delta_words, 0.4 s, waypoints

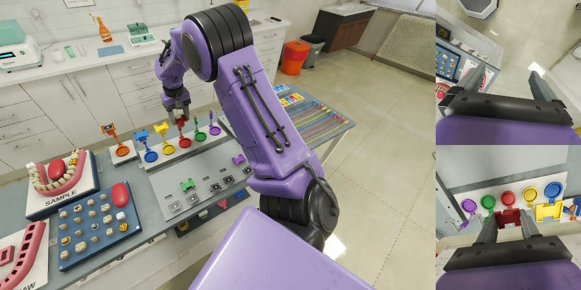R -151 478 564, 0 100 3, -86 1 -50, 48. L -533 307 -235, 0 100 0, -61 0 -80, 94. Base. Head -53 48. Camera 650, 0 75 66, 100 0 0

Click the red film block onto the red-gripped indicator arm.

R down 6 close 13 L right 0 B500500500
